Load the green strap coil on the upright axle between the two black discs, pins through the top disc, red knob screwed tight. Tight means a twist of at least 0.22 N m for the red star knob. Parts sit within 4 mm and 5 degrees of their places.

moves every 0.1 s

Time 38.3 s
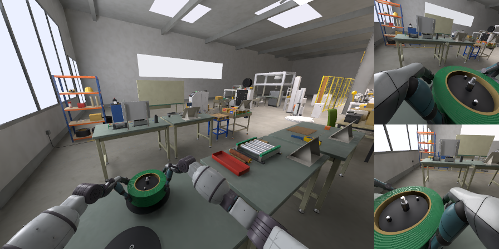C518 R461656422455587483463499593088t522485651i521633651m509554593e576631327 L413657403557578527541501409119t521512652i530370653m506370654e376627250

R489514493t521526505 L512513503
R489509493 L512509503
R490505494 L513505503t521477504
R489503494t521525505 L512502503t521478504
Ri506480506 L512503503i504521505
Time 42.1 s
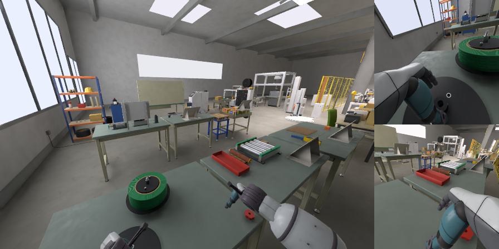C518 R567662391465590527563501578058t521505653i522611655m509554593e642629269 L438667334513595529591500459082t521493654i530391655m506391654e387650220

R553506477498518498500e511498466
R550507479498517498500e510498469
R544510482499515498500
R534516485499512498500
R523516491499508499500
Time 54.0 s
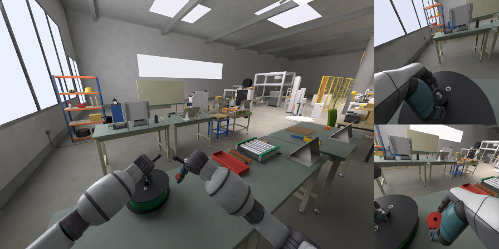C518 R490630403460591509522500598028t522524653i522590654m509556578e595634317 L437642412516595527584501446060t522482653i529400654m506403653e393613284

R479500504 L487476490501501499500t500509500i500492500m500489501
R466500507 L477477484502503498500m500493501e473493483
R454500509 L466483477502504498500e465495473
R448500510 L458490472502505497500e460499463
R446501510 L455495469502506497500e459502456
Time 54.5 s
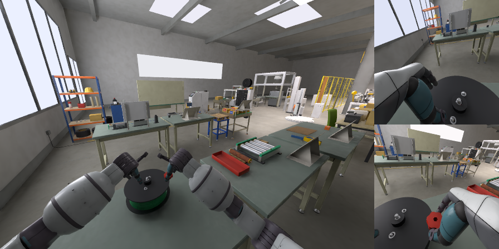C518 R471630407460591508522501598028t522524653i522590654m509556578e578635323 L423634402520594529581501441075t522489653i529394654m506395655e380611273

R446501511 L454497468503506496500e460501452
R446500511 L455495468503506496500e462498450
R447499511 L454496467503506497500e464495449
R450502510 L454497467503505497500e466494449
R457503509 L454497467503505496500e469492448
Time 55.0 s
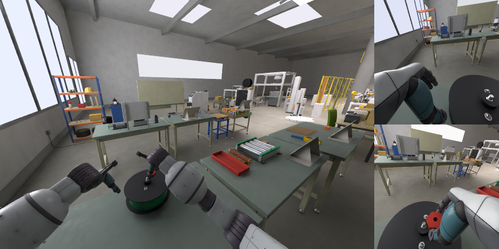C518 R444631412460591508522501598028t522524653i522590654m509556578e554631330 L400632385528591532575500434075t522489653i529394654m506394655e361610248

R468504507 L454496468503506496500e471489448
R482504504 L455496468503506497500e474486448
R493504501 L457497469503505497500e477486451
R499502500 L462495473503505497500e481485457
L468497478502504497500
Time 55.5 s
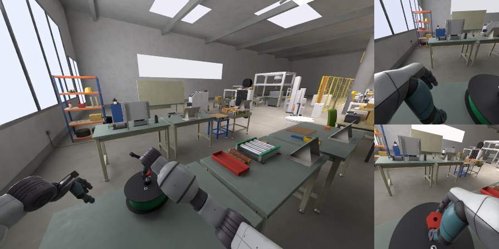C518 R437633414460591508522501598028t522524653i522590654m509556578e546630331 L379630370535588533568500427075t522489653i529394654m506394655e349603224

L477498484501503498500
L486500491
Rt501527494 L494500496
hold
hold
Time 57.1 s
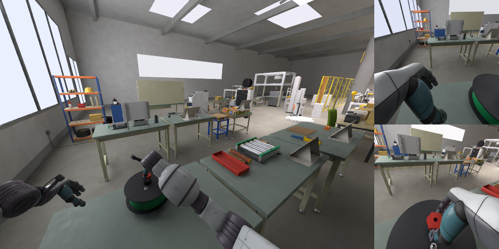C518 R438637413459591508522502598029t521524653i522590654m509556578e547632329 L374630367537587533567500426075t522489653i529394654m506394655e346600216

R500505500t503529493
R500506500
R500500501
R500500501
hold
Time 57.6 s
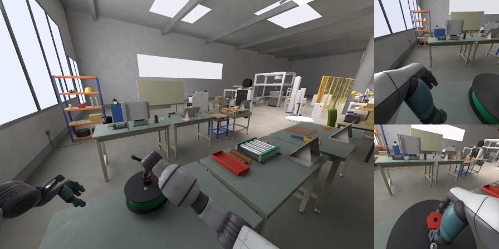C518 R438637413459591508522502598028t521524653i522590654m509556578e547632329 L374630367537587533567500426075t522489653i529394654m506394655e346600217

hold
L500499500
hold
Rt503524495i503477495
R500501500t501510499i501490499
Rt500499500i500501500
R500501500500501500500
hold
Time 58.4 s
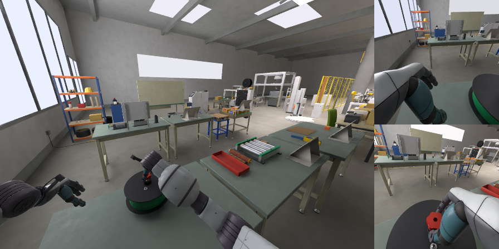C518 R438637413459591508523501597032t521522653i522592654m509556578e547633329 L374629367537587533567500426075t522489653i529394654m506394655e346600216

R500501500500501500500t500500499i500501500
Rt500498500i500502500
R500500500500498498500t500494500i499506500m500499503
R499499501500494495500t500490500i499510500m500500507
R499498502501489492500t501492500i500509500m500500507
R498499501501486490500t500496500m500500508
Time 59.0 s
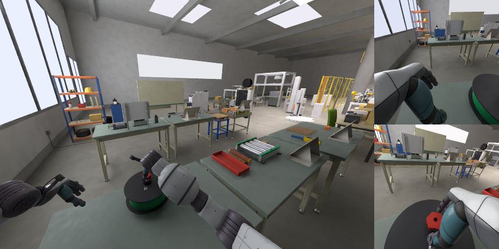C518 R438637413464593506515500599045t521513653i521601654m509555584e547630331 L374629367537587533567500426075t522489653i529394654m506394655e346600216

R498499501500485489500m500500507
R497499500500486488500m500499506
R497499501501486488500
R497500500501485488500t501501500m500500502
R498499501500485488500
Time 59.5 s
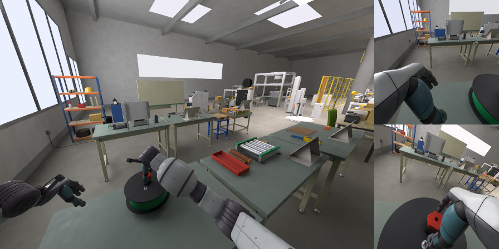C518 R437637413482598501492497600046t521512653i522603654m509554592e547623337 L374629367537587533567500426075t522489653i529394654m506394655e346600216

R498499501500486488500
R498499500500488490500e498484510
R498500500500490492500
hold
R500500500500498499500
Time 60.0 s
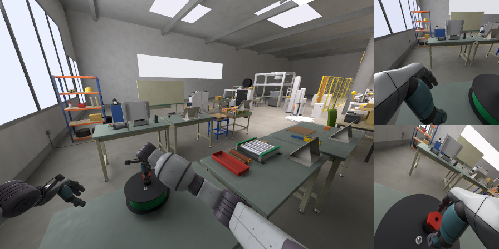C518 R437637414500600500471500596046t521513653i522603654m509555593e545616341 L374629367537587533567500426075t522489653i529394654m506394655e346600216

hold
hold
R500499500500500500500
R506500496
R522499486
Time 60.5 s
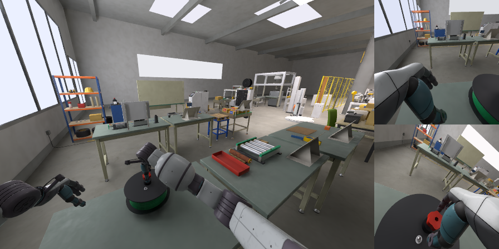C518 R437637413500600500470500595046t521513653i522603654m509555593e546616341 L374629367537587533567500426075t522489653i529394654m506394655e346600216

R532499476
R527499467
R510500463i500496500
R488500465i501495500e496506496
R470500475i501495501
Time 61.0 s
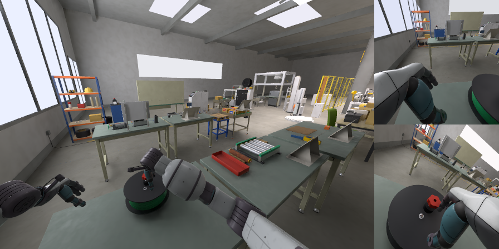C518 R446636399499600501471499596045t522513653i520603654m509555593e556623337 L374629367537587533567500426075t522489653i529394654m506394655e345600217

R459501493i502498501
R461503513i501504501
R476504532i501509500
R496503539i499512500
R519501537i498513500
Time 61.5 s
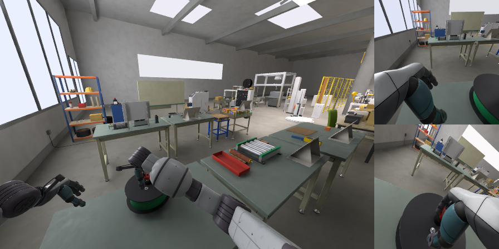C517 R433637404500600500469500595042t522513653i525596655m509555593e545619339 L374630367537587533567500426075t522489653i529394654m506394655e347600217

R535501524i497513500e525496504
R542501504i497503499
R534500483i497498499
R517500468i498496499
R496500465i499496500
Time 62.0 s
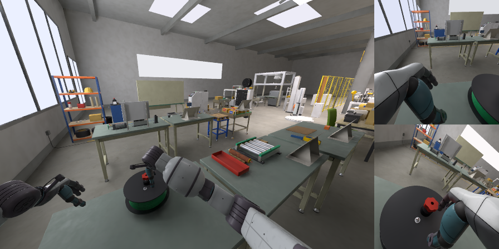C518 R447637403499600500470499595048t522513653i520608654m509555593e557621338 L374629367537587533567500426075t522489653i529394654m506394655e345600216

R477501472i501496501
R465501485i502496501
R459502503
R468503523i501507500e469486508
R485503537i500511500e482484510
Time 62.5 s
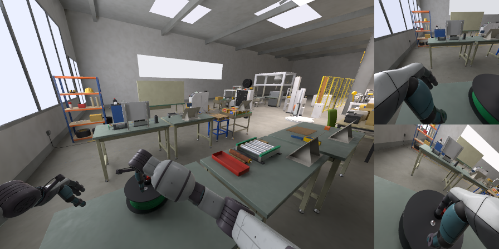C517 R434637399500600500470500595040t522513653i523592654m509555593e546621339 L374629367537587533567500426075t522489653i529394654m506394655e346600217

R507503540i498515500
R528503532i497512500
R539501515
R538499492i497499500
R525499475i499496500
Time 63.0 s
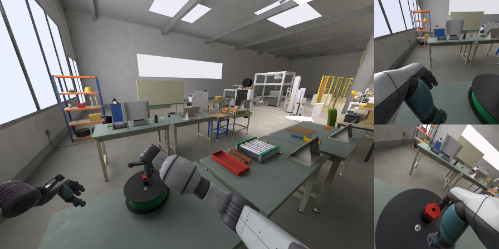C518 R444638408500600500470500595048t522513653i521609655m509555593e553620338 L374629367537587533567500426075t522489653i529394654m506394655e346600216

R506500465i500495500e514509493
R487501467i501495500
R470501478i502494500
R460502493
R461502514i501505500
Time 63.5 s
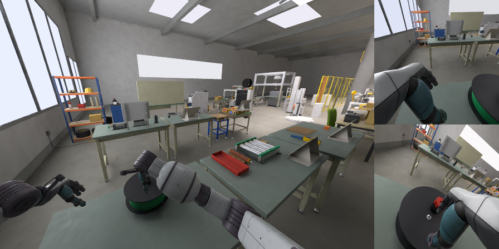C517 R439637396499600501471499596041t522513653i522594654m509555593e550623337 L374629367537587533567500426075t522489653i529394654m506394655e345600217

R474503531i501510500
R496503540i499514501
R518503538i498514500e508490508
R536501525i497513500e526496505
R542502505
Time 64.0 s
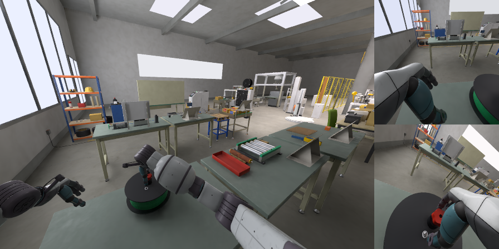C518 R439638409500600500469500595049t522513653i523610654m509555593e549618340 L374630367537587533567499426075t522489653i529394654m506394655e347600216

R533500482i497499500
R516499469i498495500
R495500465i500494500
R478501472i501494500
R464501485i502494500
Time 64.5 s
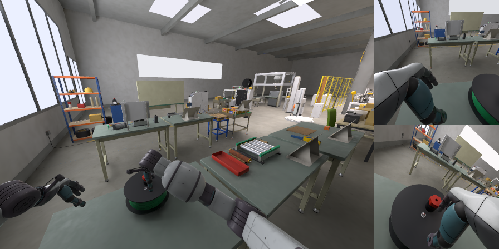C517 R445638397499600501471499596044t522513653i521601654m509555593e556623337 L374629367537587533567500426075t522489653i529394654m506394655e346600217

R459502502
R466503523i501507501e469485508
R482504539i500512501
R505502550i499515501
R518502546i497514500
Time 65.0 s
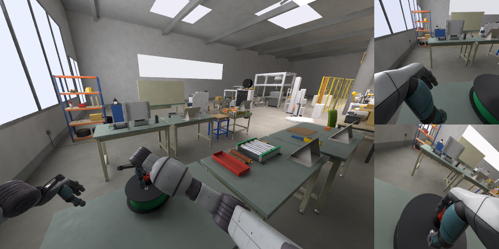C517 R433638407500600500469500595044t522513653i524601655m509555593e545618340 L374630367537587533567500426075t522489653i529394654m506394655e347600217

R518501528i497510499
Ri499501499
R498498500i500496500
Ri500495500
Ri500496500
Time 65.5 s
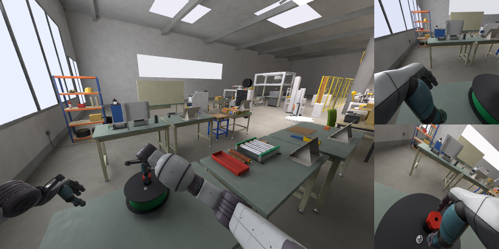C517 R437638414500600500470500595046t522513653i521605655m509555593e545617341 L374630367537587533567500426075t522489653i529394654m506394655e346600217

hold
R502500502
hold
R500500501
hold
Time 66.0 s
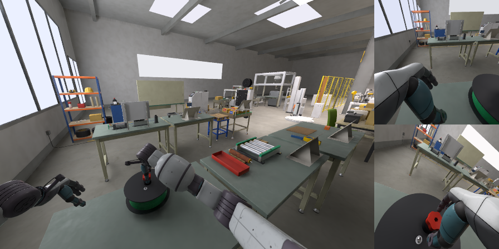C518 R437638414500600500470500595046t522513653i521603654m509555593e545617341 L374629367537587533567500426075t522489653i529394654m506394655e346600217

hold
hold
R492500494
R488500488
R506500488
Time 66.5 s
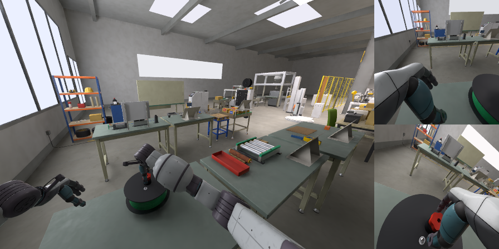C518 R434638412500600500470500595045t522513653i521603654m509555593e543617340 L374630367537587533567500426075t522489653i529394654m506394655e346600216

R532500491
R541500486e541509496
R533501475e535510494
R513500466i500494501e518510493
R492501464i501494501e500509494
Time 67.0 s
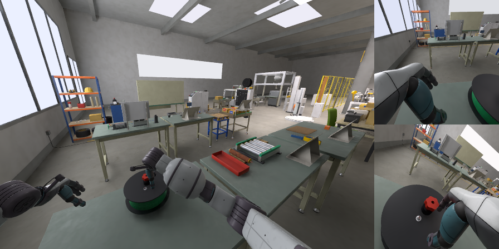C518 R447638402499600501470499595046t522513653i521604654m509555593e557622337 L374629367537587533567500426075t522489653i529394654m506394655e345600216

R473500475
R462501489
R462502510i501504500
R472503528i500509500
R493503539i499512500
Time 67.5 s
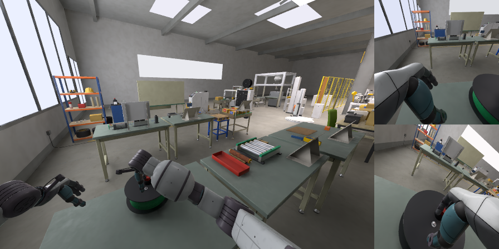C517 R435638398500600500470499595040t522513653i523591655m509555593e546621339 L374629367537587533567500426075t522489653i529394654m506394655e346600217

R514503539i498515499
R534501528i497515499
R544502511i497507499e535502501
R537501487i497500500
R522499472i498496500
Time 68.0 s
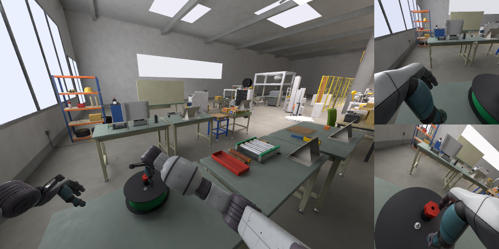C518 R444639408500600500470500595049t522513653i522611654m509555593e555620338 L374630367537587533567500426075t522489653i529394654m506394655e346600216

R500499465i500494501
R482500468i501494501
R467502480i502495501
R457503495i502500500
R458503519i501505500e461486508
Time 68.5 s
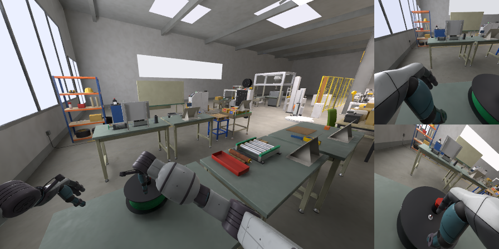C517 R438638396499600501471499596041t522513653i522595655m509555593e550623337 L374629367537587533567500426075t522489653i529394654m506394655e346600217

R468503538i500510500
R497501548i499511500
R522500545i499507499
R525499529i499500500
R511497511
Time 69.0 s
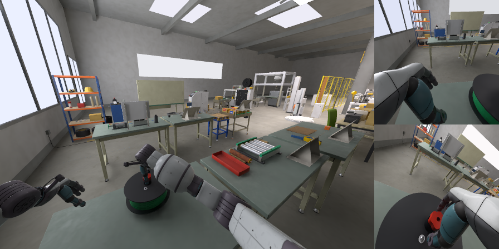C518 R436639412501600499470501595047t522513653i522606654m509555593e546617340 L374630367537587533567500426075t522489653i529394654m506394655e347600216

R500499501
Ri500499500
Ri500499500
hold
hold
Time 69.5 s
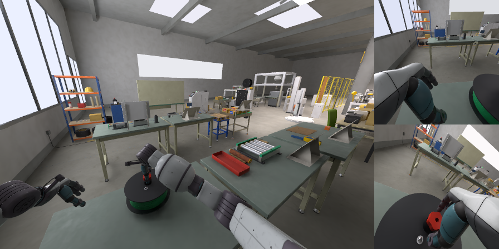C518 R437639414500600500470500595045t522513653i521603655m509555593e546617340 L374630367537587533567500426075t522489653i529394654m506394655e347600216

R501499499
hold
hold
hold
hold
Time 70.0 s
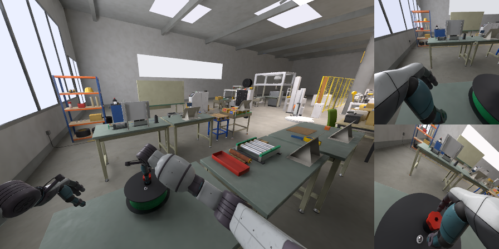C518 R437639413500600500470500595045t522513653i521603655m509555593e546617340 L374629367537587533567500426075t522489653i529394654m506394655e346600216

hold
Rt499504501i500497500
R500499501t499508501i500493500
R500499501500501500500t500511500i501490500
Rt500511500i501489500
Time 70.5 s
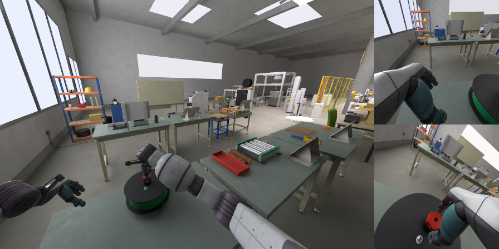C518 R437638414500600500470500596035t521520654i521597655m509555593e545617340 L374629367537587533567500426075t522489653i529394654m506394655e346600216

R500501500500501500500t500510500i501489500
R500500500500503500500t501500500i500498500
R500501500500516500500t501510498i501490498m500500498
R499501500500531500500t502520495i503479495m500499496
R498501499500540499500t503527493i504475493e462498496
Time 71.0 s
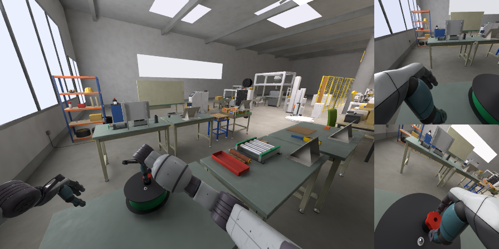C518 R437639414499600500485500599029t521523653i522590655m509555592e540618339 L374629367537587533567500426075t522489653i529394654m506394655e346600217

R498500499501541499500m500500496
R498499500501534498500t505530493i504474493m500500496
R498499500501525499500m500500496
R499499501500520499500t508530494m500500496
R499499501500519499500t510529494m500500496
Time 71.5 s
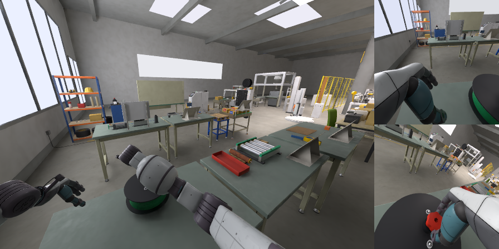C518 R437639413499600500543501590027t516524653i523589654m509554585e524616337 L374629367537587533567500426075t522489653i529394654m506394655e346600216

R499499501500519499500
R499500501501519499500t512530494m500500496
R498499501501518499500e480489498
R496499501501516499500e492472513
R497499501500516500500t514530494i502475494m500502499e505449528
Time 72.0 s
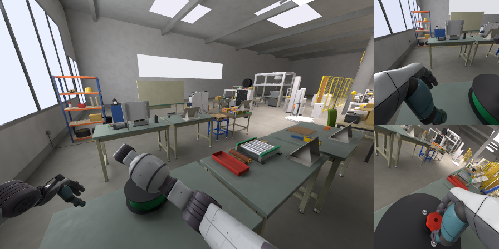C517 R437639413500600500568500573026t514525653i523589654m509554579e516610338 L374629367537587533567500426075t522489653i529394654m506394655e346600217

R499499502500518500500e507437532
R501499503500520500500t517528493e497442523
R501499502499521500500e488454514
R498500500500497500500t523529493e501507498 L499499500
Rt525530493
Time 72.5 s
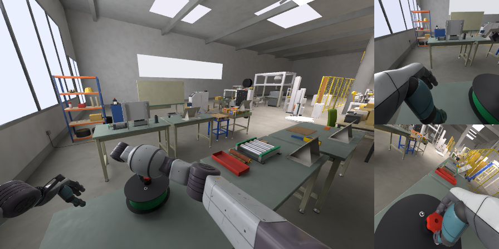C518 R437639414500600501584499555027t508525652i524588655m509556579e518591347 L374630367537587533567500426075t522489653i529394654m506394655e346600217

Rt514527495i503473493 L501499501
hold
hold
R498500501500506500500t512526495i503475493e494494500
R498500501500508500500t512525495i503476493e491488501
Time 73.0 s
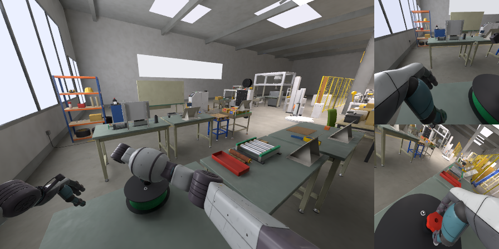C518 R437639413500600501577499564027t511525652i523589655m509556579e519595346 L374629367537587533567500426075t522489653i529394654m506394655e346600217

R498500501500510500500i503477494e490483503
R498500501500510500500t514525496i502477494e491481503
R498500501500510500500t516526495i502476493e490481503
R498500501499510500500e490482501
R498500500499508501500
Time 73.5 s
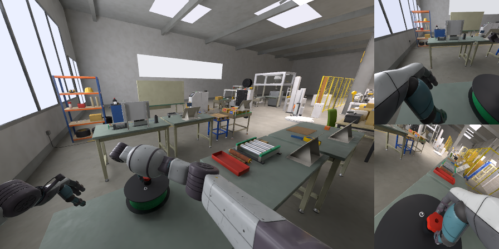C518 R437639413501600501586499551026t506526651i525588655m509556579e515586348 L374629367537587533567500426075t522489653i529394654m506394655e346600217

R500500500500498500500e502504499
Rt521526496e504507499
hold
hold
hold
Rt513518498i500484497
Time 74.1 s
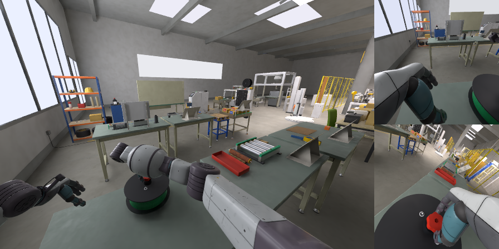C518 R437639413501600501584499554026t508525651i525588654m509556579e517587348 L374629367537587533567500426075t522489653i529394654m506394655e346600217

R499500501500503500500t503504500i500496499e496494501
Rt500499500i500501500e496491502
hold
R499500500500502500500t502499500i500501500e498492501
R499499500500502500500e498491502
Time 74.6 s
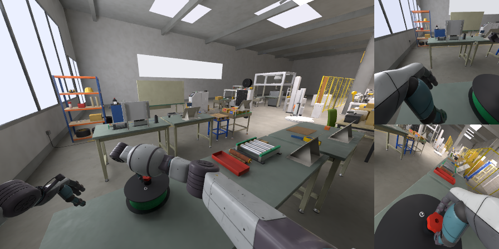C518 R437639413501600501585498553029t506523651i525590655m509556579e516584349 L374629367537587533567500426075t522489653i529394654m506394655e346600217

R500494500500501500500t502496500i500503500e501488503
R501489499500499500500t507493501i498508500m500499505e504487505
R505479500501497501500t511490502i497513500m500498509e513481509 L500499500
R511474500501496502500t510490502i497513500m500498509e523477512
R523474499501494503500t507491501i498511500m500500507e541473516
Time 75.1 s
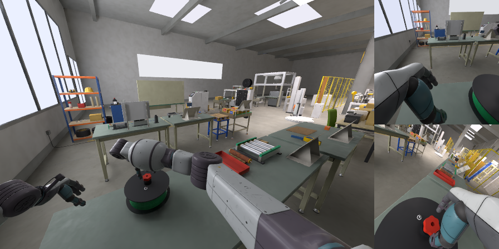C518 R439632413500600503584498555045t517513653i522603655m509554587e521576352 L374629367537587533567500426075t522489653i529394654m506394655e347600217

R533476499501491505500t504492500i499508500m500500505e557468518
R544481499502488506500i500504500m500500504e572471516
R551486498502486507500e581481510
R554489497502485507500t501499500e584491503
R554489498503485507500e584496497
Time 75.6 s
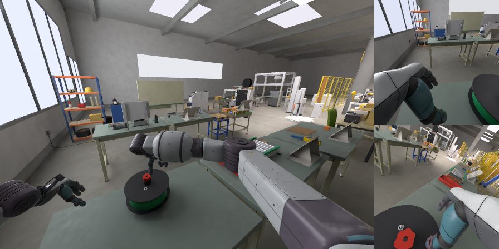C518 R459623413489599507571503571056t521505653i522610655m509554593e556565358 L374629367537587533567500426075t522489653i529394654m506394655e346600217

R553488498503485508500e583497491
R552490498502485508500e581497486
R547490498502486507500e572501482
R541492499502488505500e560505481
R530495499502491504500
